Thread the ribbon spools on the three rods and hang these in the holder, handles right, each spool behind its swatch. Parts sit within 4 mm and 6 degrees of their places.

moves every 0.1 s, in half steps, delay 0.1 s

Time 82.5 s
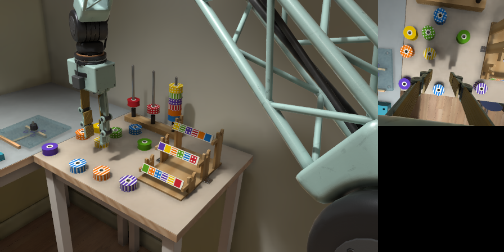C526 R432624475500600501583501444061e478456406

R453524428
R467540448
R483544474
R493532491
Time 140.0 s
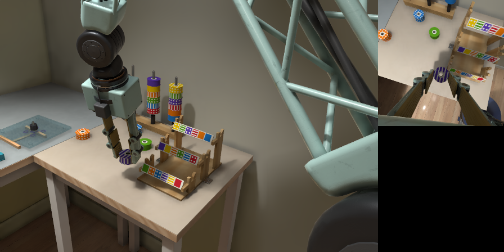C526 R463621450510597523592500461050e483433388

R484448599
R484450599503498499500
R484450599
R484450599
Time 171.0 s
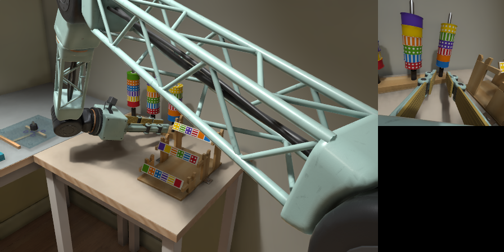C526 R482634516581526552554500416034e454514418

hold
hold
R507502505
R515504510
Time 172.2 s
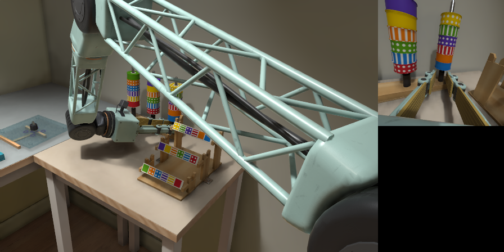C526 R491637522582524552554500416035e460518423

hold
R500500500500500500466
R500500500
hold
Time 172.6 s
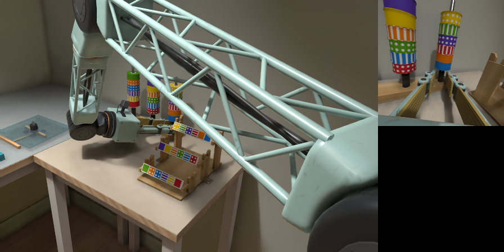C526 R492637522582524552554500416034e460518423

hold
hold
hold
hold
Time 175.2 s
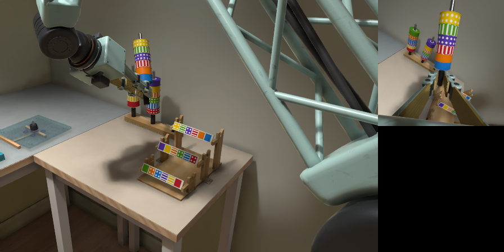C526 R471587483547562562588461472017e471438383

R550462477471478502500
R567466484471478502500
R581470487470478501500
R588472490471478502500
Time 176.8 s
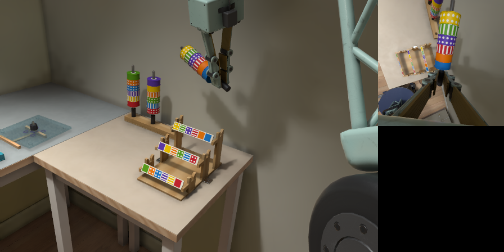C526 R529570472517597519578475558017e532406372

R529564492473476498500
R518580492475476499500
R514586493477478499500
R511584494478478500500
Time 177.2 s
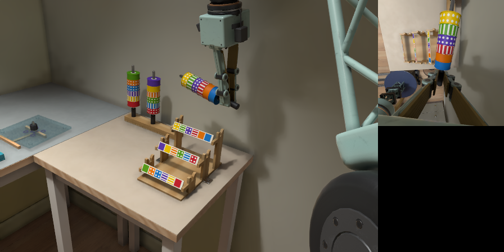C526 R535586470516599501565489575017e535415387

R507572492480482501500
R504550495487488501500
R503526497495492502500
R503508499
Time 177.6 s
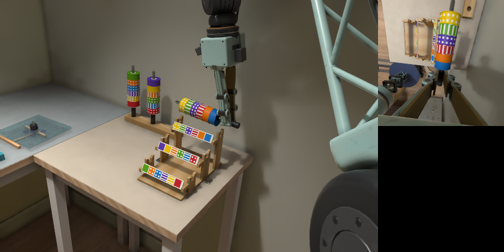C526 R537600469516598489556500583017e534427401

R500500500502500501500
R500498500
hold
R500502500
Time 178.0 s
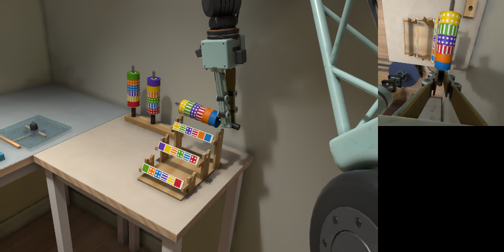C526 R537600469516598490555500584017e535427402

R500512500498500499500
R501520498497500497500
R503526499496500494500
R506524496498498495500
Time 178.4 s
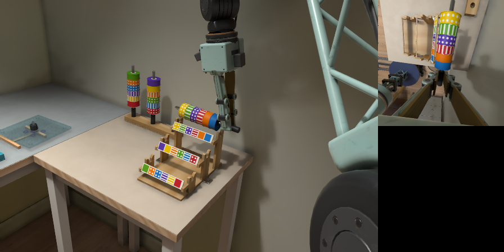C526 R537604469518598488555501583017e534430404

R509516495
R507504492
R504498495502500501500
hold
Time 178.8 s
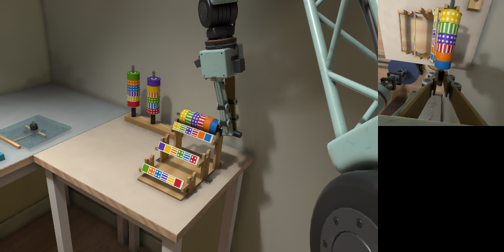C526 R539607468520597487554500584017e533432406

hold
hold
R493500506
R487504510
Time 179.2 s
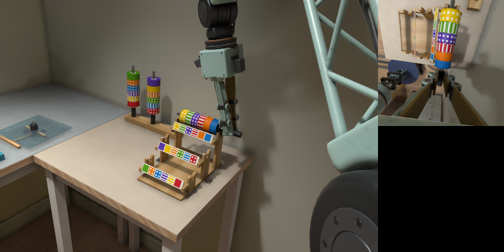C526 R539606468520597487554500584017e533432406

R489514506
R497524501
R500524500
R501518498
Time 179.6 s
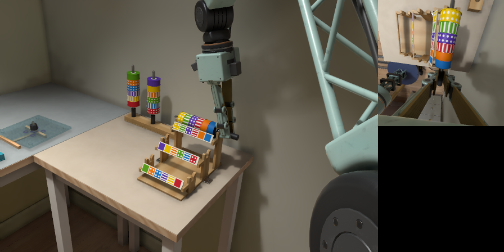C526 R537610469521597487554500584017e531434409

R501508498
hold
hold
hold
R500500500500500500510
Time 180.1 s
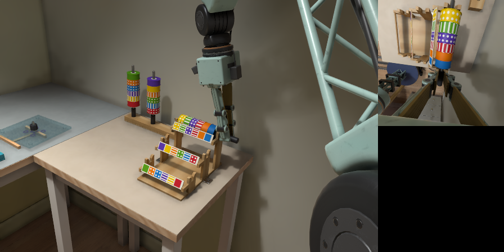C526 R537612469520597487554500584017e532436410

R500500500500500500509
hold
hold
hold
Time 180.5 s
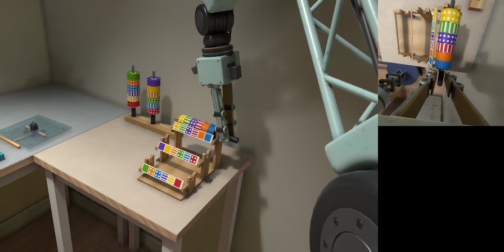C526 R537612469520597487554500584026e531436410

hold
hold
R500486500
R500468500500502500500
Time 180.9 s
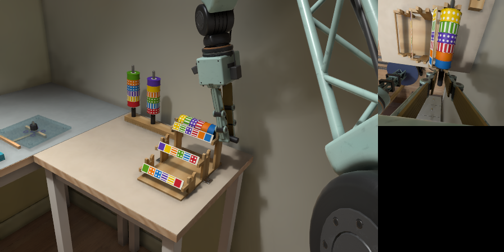C526 R537612469520597487554500584026e532436410

R500440500506506500500
R500420500513512499500
R500400500522518500500
R499392502526522500500
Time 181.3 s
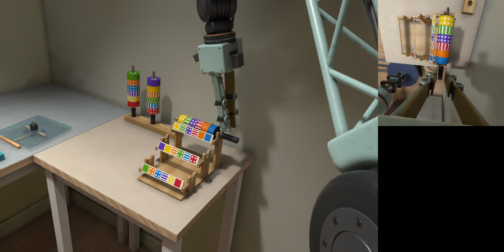C526 R537600469520598491558495581026e533427402

R499392502526524500500
R492400503526524500508
R475428509526522500500
R452458518526522500500
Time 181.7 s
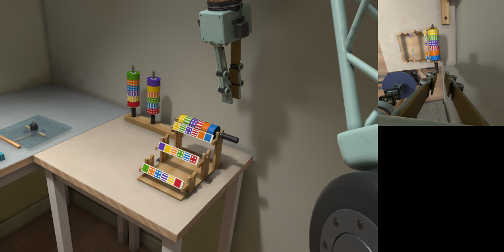C526 R537577469519598508571480567026e535411381

R427492527524522499500
R415512531524522499500
R409522533526520500500
R410522531526520500500
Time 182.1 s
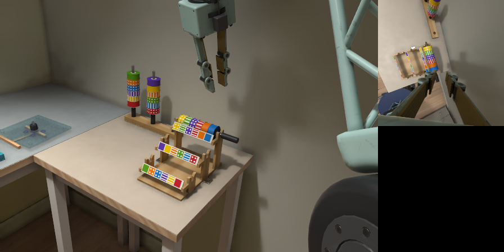C526 R523573474523595523581469549034e526409376

R410520531526520500500
R408522532526520500500
R408522532527520502500
R402524534530520501500
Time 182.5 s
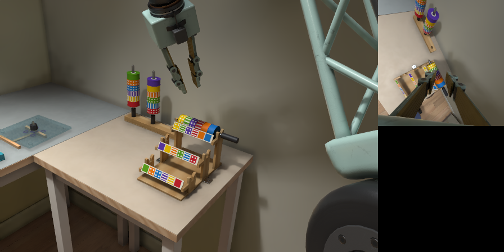C526 R503578481529589536587460529034e511414379

R400526535530522501500
R395526536530522501500
R399524537532522500500
R397524537532522500500
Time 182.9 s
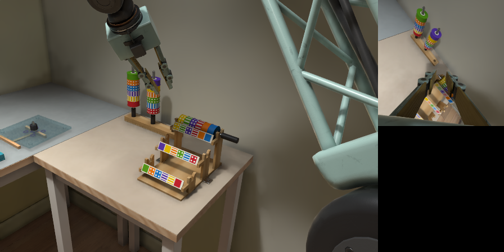C526 R481583489536580547590457505034e492425384

R397524537532522500500
R397524537532522500500
R399526537532522500500
R403528537532522500500
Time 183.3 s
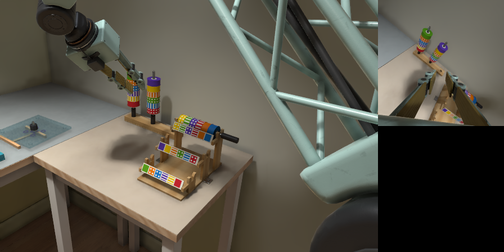C526 R459588496546569556589459479034e471442388

R414532539533522498500
R438542542533522498500
R467554545533520498500
R504564549535520499500
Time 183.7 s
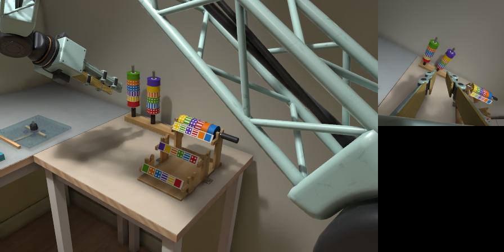C526 R440595505557556560582465454034e452466393

R529574550533520498500
R550582552533520498500
R559582552533520498500
R559584552531520497500
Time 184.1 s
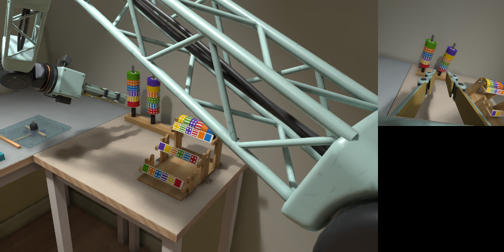C526 R444610515568542560571478434034e445493403

R558582549529520498500
R557576546527518498500
R551566540525516497500
R536550527518510498500
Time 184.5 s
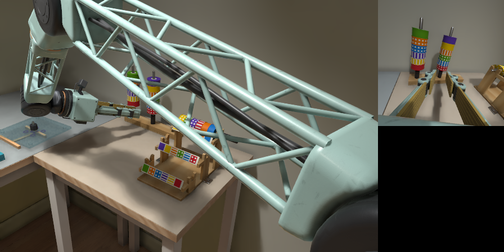C526 R456627526578530554559492419034e446522414

R525530519512506498500
R514510508
hold
hold
